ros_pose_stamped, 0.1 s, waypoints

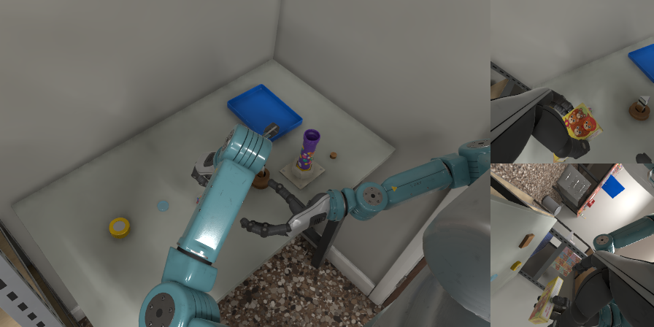R 452 -23 177, 94 35 -4, -35 93 8, 96, tips 15 -15 122, 21 104 125, 4 109 124. L 534 2 176, -14 -24 -96, -92 -34 22, 53, tips 15 -13 124, 21 -81 126, 4 -82 125. Base. Camera 144 357 940, 42 -44 -79, -67 -74 6
right_pose: {position: {x: 0.4524, y: -0.0228, z: 0.1769}, orientation: {x: -0.102, y: 0.715, z: 0.149, w: 0.676}}
right_gripper: {position: 0.0960}
right_thumb: {thumb_x: 0.0150, thumb_y: -0.0150, thumb_z: 0.1216}
right_index: {index_x: 0.0206, index_y: 0.1044, index_z: 0.1246}
right_middle: {middle_x: 0.0040, middle_y: 0.1090, middle_z: 0.1238}
left_pose: {position: {x: 0.5343, y: 0.0019, z: 0.1762}, orientation: {x: 0.818, y: -0.559, z: 0.008, w: 0.138}}
left_gripper: {position: 0.0533}
left_thumb: {thumb_x: 0.0149, thumb_y: -0.0131, thumb_z: 0.1241}
left_index: {index_x: 0.0211, index_y: -0.0809, index_z: 0.1255}
left_middle: {middle_x: 0.0042, middle_y: -0.0818, middle_z: 0.1253}
base: {forward: 0.0000, left: 0.0000, turn_left: 0.000}

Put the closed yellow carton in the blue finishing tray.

right_pose: {position: {x: 0.4181, y: -0.0362, z: 0.1794}, orientation: {x: -0.106, y: 0.719, z: 0.152, w: 0.670}}
right_thumb: {thumb_x: 0.0150, thumb_y: -0.0156, thumb_z: 0.1211}
right_index: {index_x: 0.0208, index_y: 0.1087, index_z: 0.1224}
right_middle: {middle_x: 0.0041, middle_y: 0.1085, middle_z: 0.1240}
left_pose: {position: {x: 0.5343, y: 0.0018, z: 0.1989}, orientation: {x: 0.819, y: -0.557, z: 0.013, w: 0.137}}
left_gripper: {position: 0.0376}
left_thumb: {thumb_x: 0.0155, thumb_y: -0.0226, thumb_z: 0.1232}
left_index: {index_x: 0.0210, index_y: -0.0733, index_z: 0.1247}
left_middle: {middle_x: 0.0042, middle_y: -0.0788, middle_z: 0.1249}
base: {forward: 0.0001, left: 0.0000, turn_left: 0.000}
